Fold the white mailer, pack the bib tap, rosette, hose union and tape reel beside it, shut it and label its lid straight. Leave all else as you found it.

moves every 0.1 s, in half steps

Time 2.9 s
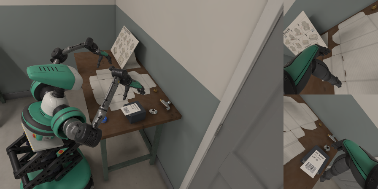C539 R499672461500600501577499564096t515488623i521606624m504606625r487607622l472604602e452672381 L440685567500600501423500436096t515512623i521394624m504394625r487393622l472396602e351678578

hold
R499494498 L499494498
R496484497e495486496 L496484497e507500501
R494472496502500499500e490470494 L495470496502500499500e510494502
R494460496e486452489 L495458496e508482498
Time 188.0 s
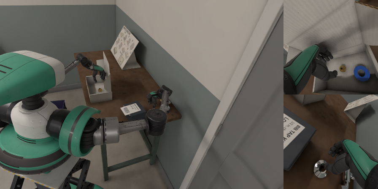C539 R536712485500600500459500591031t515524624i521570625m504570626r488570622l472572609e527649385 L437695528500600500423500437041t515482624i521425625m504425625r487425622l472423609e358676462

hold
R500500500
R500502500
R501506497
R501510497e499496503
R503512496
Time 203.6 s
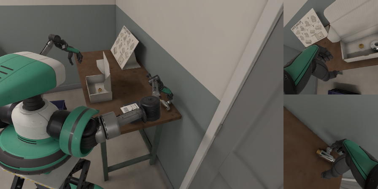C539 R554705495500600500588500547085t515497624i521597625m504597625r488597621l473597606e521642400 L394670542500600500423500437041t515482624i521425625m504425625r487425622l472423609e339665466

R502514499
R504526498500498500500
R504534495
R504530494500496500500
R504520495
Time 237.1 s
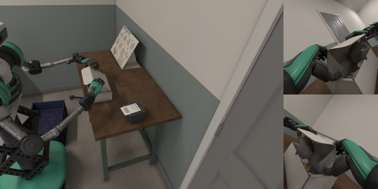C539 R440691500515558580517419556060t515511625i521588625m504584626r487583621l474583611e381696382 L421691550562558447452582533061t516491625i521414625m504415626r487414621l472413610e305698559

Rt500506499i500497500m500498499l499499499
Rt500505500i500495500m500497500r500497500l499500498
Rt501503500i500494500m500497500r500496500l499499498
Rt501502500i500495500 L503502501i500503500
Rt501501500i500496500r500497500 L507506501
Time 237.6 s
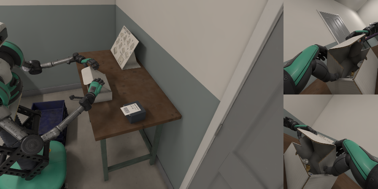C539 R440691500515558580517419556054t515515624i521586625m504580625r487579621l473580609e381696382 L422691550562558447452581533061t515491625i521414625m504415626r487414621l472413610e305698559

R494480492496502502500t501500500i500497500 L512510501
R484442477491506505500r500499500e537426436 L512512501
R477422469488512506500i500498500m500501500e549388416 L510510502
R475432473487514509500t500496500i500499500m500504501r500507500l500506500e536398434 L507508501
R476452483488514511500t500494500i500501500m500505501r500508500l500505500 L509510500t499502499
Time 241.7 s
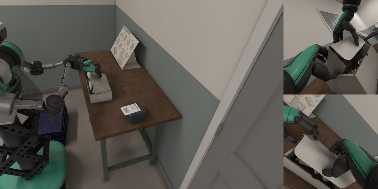C539 R429689524517598509587480545065t515505624i521585625m504585625r487585621l473587609e397670426 L425695551562558447452581533048t515483624i521418626m504421625r487426622l473423610e309698557

R513526504t500505500
R499528498504500491500t500506500e501512484 Li500502500
R490526494508500485500t500507500 Lt500502500i500503500m500502500r500502500l500503500
R479524490510500484500t500507500 Lt499504500i500498500m500498500r500492500l500491500
R478522491505500488500t500507500 Lt499510500i500494500m500494500r500488500l501492500
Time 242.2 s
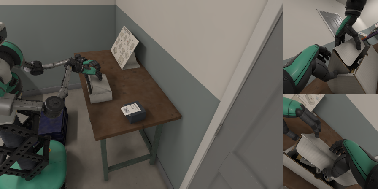C539 R429693524521597511586477545065t515507624i521587625m504586625r487585621l473587609e397673423 L425695551562558447452581533045t516482624i521422625m504422625r487427622l473424610e309698557

R484516495504500494500 Lt499512500i500493500l500490499
R492508497i500494500m501495500 Lt499514500
Ri500492501m501493500 Lt499515500
Ri500491501m501492500 Lt499515500l500499500
Ri500490500m500491499 Lt499516500
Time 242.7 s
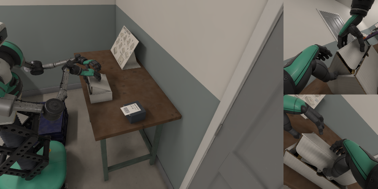C539 R427695523525596513585472544067t515508624i521590625m504590626r487585621l473587609e397674422 L425694551562558447452581533055t515485624i521415625m504415625r487415622l472412609e309698557

R493504495496506509500t499506501i500489500m500490499 L501506502t499517500
R487502489491516518500i500489500m500489499 L500500509t499518500
R482502487490522523500i500489499m500489499 L495490516t499518499
R480506488489518526500i499491500 L488478524t498518499
R480514492490510523500 L479460533
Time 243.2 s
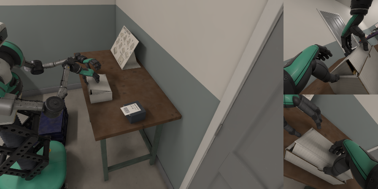C539 R425695520516599507592483535056t515512625i521581625m504584625r487585621l473587609e396674426 L424692552562558447452581533064t516494625i521415625m504415625r487415622l473412609e309697559

R482518496490504521500t500498499i500498500 L469438541t499498500
R487520496494502514500t500496499i500499500m500498500 L474446532t500489501
R491518496497500511500t500495500i500500499m500501501 L485472514t501489500
R496514497i500501500m500503501 Lt501493500
Rm500505501
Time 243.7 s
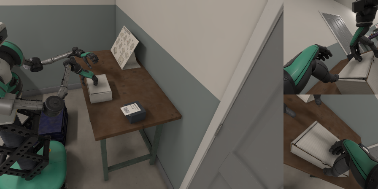C539 R421699519502600501594498533056t514509625i521580625m504579625r487585621l473587609e394675428 L419683559562558447452581533063t515493624i521415625m504415625r487415622l473412609e306694562

R500494500t501500500i500503501m500506501
R500480500i500504500m500507500
R498458492
R495440478i500502500m500501500e515474490
R492428454m500499500e528460467
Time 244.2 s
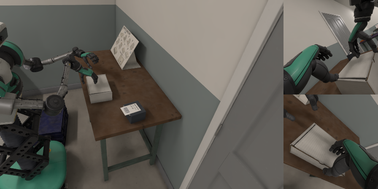C539 R421693518502600501594498533062t515509625i521585625m504586625r487585621l473587609e396672427 L419683559562558447452581533062t515492624i521415625m504415625r487415622l473412609e306694562

R487420435e538440447
R489440443e531448450
R493470470e516470474
hold
hold
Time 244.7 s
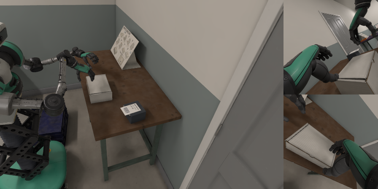C539 R418681508502600501594498533062t515509625i521585626m504585625r487585621l473587609e401663419 L419683559562558447452581533062t515492624i521415625m504415625r487415622l473412609e306694562

hold
hold
hold
hold
hold
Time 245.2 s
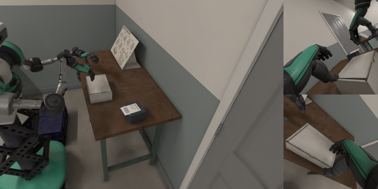C539 R418681508502600501594498533062t515509625i521585626m504585625r487585621l473587609e401663419 L419683559562558447452581533062t515492624i521415625m504415625r487415622l473412609e306694562

B500499502
B499494513
L499498498 B498486531
B498478550
B498473561
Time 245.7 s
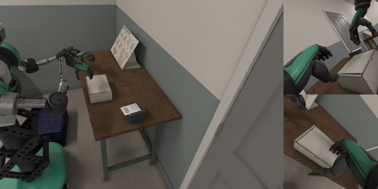C539 R414681513502600501591498542062t515509625i521585626m504585625r487585621l473587609e404663422 L410683564567558453449581528062t515492624i521415625m504415625r487415622l473412609e299694557

B498472563
B498475557
B498481544
B499490525
hold
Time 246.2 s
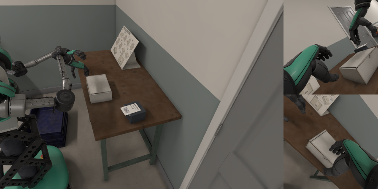C539 R406681518501600501583498556062t515509625i521585626m504585625r487585621l473587609e411663428 L394683568573558464445581520062t515492624i521415625m504415625r487415622l473412609e284694544

hold
hold
hold
hold
R528502467506502490500t500502500i500497500m500497500r500496500l500497500e525486456
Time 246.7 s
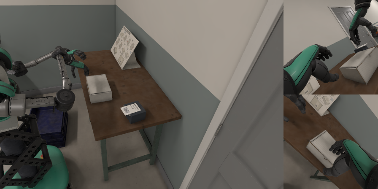C539 R406681519502600501583498556061t515509625i521585626m504585625r487585621l473587609e411663429 L394683568573558463446581520062t515492624i521415625m504415625r487415622l473412609e284694544

R557504439511502483500t500508500i500492500m500491500r500491500l500492500e539488415
R575506419513502477500t500501500i500499500m500499500r500495500l500495500e540498390
R574508417513502477500t500507499i500497500m500499500r500496500l500496500e526510390
R571508419513504477500t500502500i500496500m500496500r500497500e518516390
R570508421514504479500t500504500m500495500r500496500l500496500e507522391
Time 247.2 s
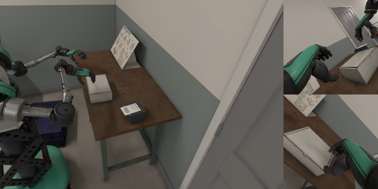C539 R425683499521597513582475552048t515516624i521578626m504578625r487577621l473579610e419663404 L394683568573558463446581520062t515492624i521415625m504415625r487415622l473412609e284694544

R572508422513502477500t500503500i500495500m500495500
R574508421513502477500t500505500m500499500r500499500
R572508420513504477500t500511498i500494499m500498499
R572508420513504477500t500501500i500499500m500499500
R572508422513504477500i500501500e471486396
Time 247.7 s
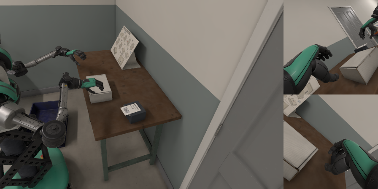C539 R444685480540589523576454546036t515523624i521572625m504575625r487575621l473577609e416666376 L394683568573558463446581520062t515492624i521415625m504415625r487415622l473412609e284694544

R572508422513502477500
R572510422513502477500
R572512420513502477500
R572510422515504477500
R572508422515504477500
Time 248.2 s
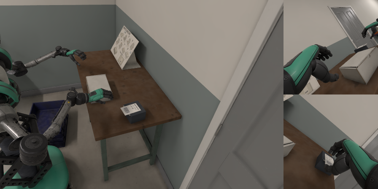C539 R462686461557575532566434537040t515520624i521574625m504575625r487575621l473577609e406661353 L394683568573558463446581520062t515492624i521415625m504415625r487415622l473412609e284694544

R572510422515504477500
R568510427514502479500
R545508452509502486500
hold
hold
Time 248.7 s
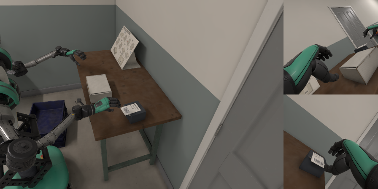C539 R474688449566566536558424531040t515520624i521574625m504575625r487575621l473577609e400658345 L394683568573558463446581520062t515492624i521415625m504415625r487415622l473412609e284694544

hold
hold
hold
R508526503504500491500
R514554506508500485500e510532520
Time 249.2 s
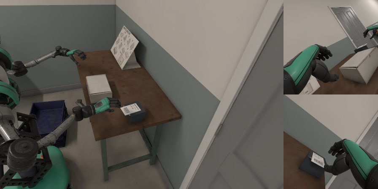C539 R475691449569563537555422530040t515520624i521574625m504575625r487575621l473577609e400659346 L394683568573558463446581520062t515492624i521415625m504415625r487415622l473412609e284694544

R519568511509500482500e512544528
R523554513510500484500e513540529
R525542514
R526530516
R529518517
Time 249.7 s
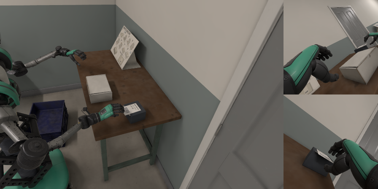C539 R481702453574555540548416525040t515520624i521574625m504575625r487575621l473577609e403668353 L394683568573558463446581520062t515492624i521415625m504415625r487415622l473412609e284694544

R528508515
R528502515
R523500513
R515500508
hold
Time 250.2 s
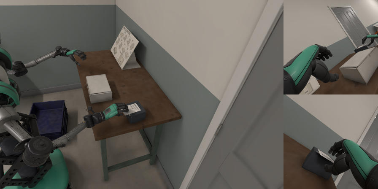C539 R487703456574555540548416525040t515520624i521574625m504575625r487575621l473577609e405671357 L394683568573558463446581520062t515492624i521415625m504415625r487415622l473412609e284694544

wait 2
Rt500505500i500495500m500495500r500495500l500496500
hold
Rt500505500i500495500m500495500r500495500l500496500
Rt500504500i500495500m500495500r500495500l500496500
Rt500504500i500495500m500495500r500495500l500496500
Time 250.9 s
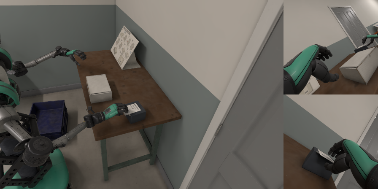C539 R487703456574555540548416525029t515525624i521569625m504569625r488569621l473572609e405671357 L394683568573558463446581520062t515492624i521415625m504415625r487415622l473412609e284694544

Rt500504500i500495500m500495500r500495500l500495500
Rt499505500i500495500m500495500r500495500l500495500
Rt499504500i500495500m500495500r500495500l500495500
Rt500504500i500495500m500495500r500495500l500494500
Rt500505500i500494500m500495500r500495500l500494500
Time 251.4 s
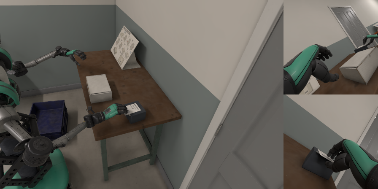C539 R487703456574555540548416525014t515532625i521560626m504560625r488560622l473564610e405671357 L394683568573558463446581520062t515492624i521415625m504415625r487415622l473412609e284694544

Rt500505500i500494500m500495500r500495500l500494500
Rt500505500i500494500m500495500r500495500l500494500
Rt500505500i500494500m500495500r500495500l500494500
Rt500505500i500497500m500495500r500495500l500495500
Rt500507500i500499499m500498500
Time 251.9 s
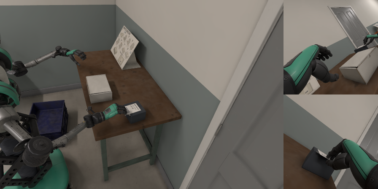C539 R487703455574555540548416525003t515536625i521554627m504554626r487553622l472554610e405671357 L394683568573558463446581520062t515492624i521415625m504415625r487415622l473412609e284694544

Rt501508497i500494497m500498498r500494500l500495500
Rt502515494i499492497m500497498
Rt502520491i499489496m500495497r501497499
Rt502521492i499492497m500497499r501497499
Rt502521493i499491497m500496499r501497498
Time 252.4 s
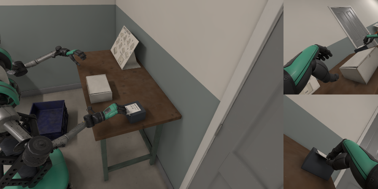C539 R487702456574554540548416525000t515538625i521550626m504552625r488549622l472549610e405671357 L394683568573558463446581520062t515492624i521415625m504415625r487415622l473412609e284694544

Rt502520493
Rt502519493
Ri500489496m501496498
R501504502 L505500497501500502500t500497500i500503500m500503500r500502500l500503500
R503494501 L528496488509504513500t500491500i500508500m500508500r500508500l500509500
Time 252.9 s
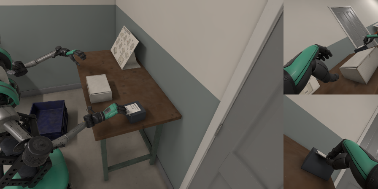C539 R487702455574554540548416525000t515539625i522551626m504552625r488549622l472549610e405671357 L394683568573558463445581520060t515491624i521416625m504416625r487415622l473413609e284694544

R504482503 L552492478517508525500t500488500i500512500m500512500r500512500l500512500
R504472503 L566490471521508532500t500488500i500512500m500512500r500512499l500512500
R501464502 L567494468522508534500t500490500i500512500m500512500r500513499l500512500
R497456499 L567492468522508534500t500491500i500511500m500511500r500511500l500510500
R496450497 L568492470522508534500t500491500i500506500m500505500r500505500l500505500
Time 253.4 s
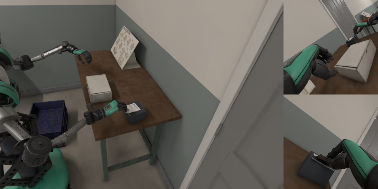C539 R487695456574555540548416525000t515541624i522550626m504552625r488546620l472549610e406668356 L409682562553580470429560537026t515475624i521434626m504434625r487434621l473432609e297683552

R495438496 L568492470522508534500t500497500i500504500m500503500r500503500l500503500
R494428496 L567492468524508533500t500496500
R490424494501500497500 L567492468524508533500t500497499i500504499m500502500
R482434496 L569494467523508531500t500499500i499500500m500501500
R477456503502504495500e500486496 L569494467523508531500t500499500i500499500
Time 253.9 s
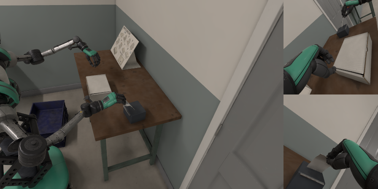C539 R485678455574554540547416525000t515541624i522550626m504552625r488546620l472549610e405662352 L424682555525596484419529551015t515468624i521439625m504438625r487437621l473435609e320670551

R474482515503506492500e506500508 L569496467524508533500
R468498530504506491500t502516494m500495497r500501500 L565496469523508531500
R463500537504504491500 L561498471520506530500
R453498549504504491500 L541496479515504520500
R443498561504506491500 L518496491
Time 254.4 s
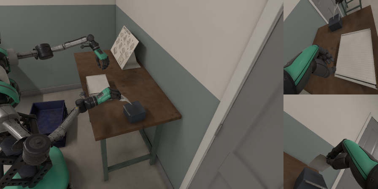C539 R478676461579548538543412521000t515541624i522550626m504552625r488547620l472549610e407666356 L438681548500600499419500558015t515468624i521438625m504438625r487437621l473435609e345650537

R432498573504506491500 L501500502503500501500
R424498584504506491500e520546578
R422500589503506492500e518546587
R422500589503506492500e513546595
R424500589504504494500e504546599
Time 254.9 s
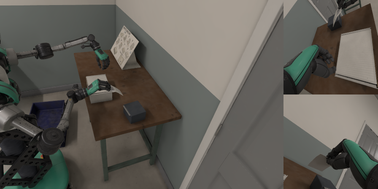C539 R459676483585540535537408516000t515541624i522550626m504552625r488547620l472549610e411677376 L439681548499600501419498558015t515468624i521438625m504438625r487437621l473435609e346650536

R424498589504504494500e498540602
R422500589504504494500e491536606
R422500589504504494500e485532607
R425500590504502494500e479526608
R424500589502502495500e472520607
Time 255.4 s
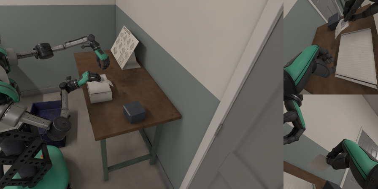C539 R442675503588535533533406512000t515541624i522550626m504552625r488547620l472549610e409686403 L439681548499600501419498558015t515468624i521438625m504438625r487437621l473435609e346650536

R424500589502502495500e465514606
R425500586502504495500e458508602
R448498561
R476498528
R497498504
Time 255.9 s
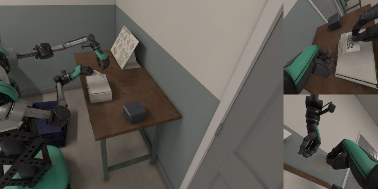C539 R426675522590531531529405510000t515541624i522550626m504552625r488547620l472549610e401688423 L439681548499600501419498558015t515468624i521438625m504438625r487437621l473435609e346650536

hold
R501500497
hold
hold
R501500502 L499500503
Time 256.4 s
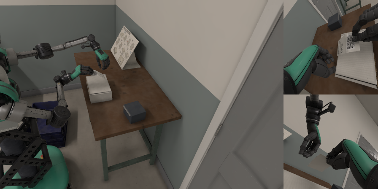C539 R426676522590531531529405510000t515541624i522550626m504552625r488547620l472549610e401688423 L439681548499600501419498558015t515468624i521438625m504438625r487437621l473435609e346650536

hold
R500500500 L498498501
hold
hold
L500500500
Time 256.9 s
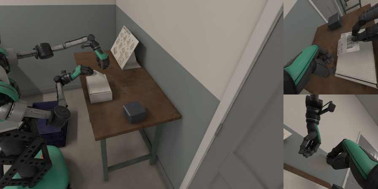C539 R426676522590531531529405510000t515541624i522550626m504552625r488547620l472549610e401688423 L439681548499600501419498558015t515468624i521438625m504438625r487437621l473435609e345650536

R500508500502500499500
R499528498503500496500
R499546498502500495500
R499550498501500493500
R499544498
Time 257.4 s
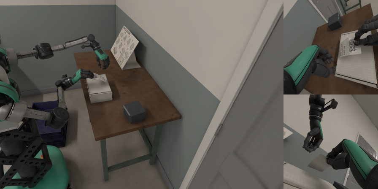C539 R426684522591527531525404509000t515541624i522550626m504552625r488547620l472549610e399691422 L439681549499600501419498558015t515468624i521438625m504438625r487437621l473435609e346649536

R496536497500500500500
R495532498499500507500
R495526498497500511500
R495522498495500512500e499504498
R492520497495500512500e499502498
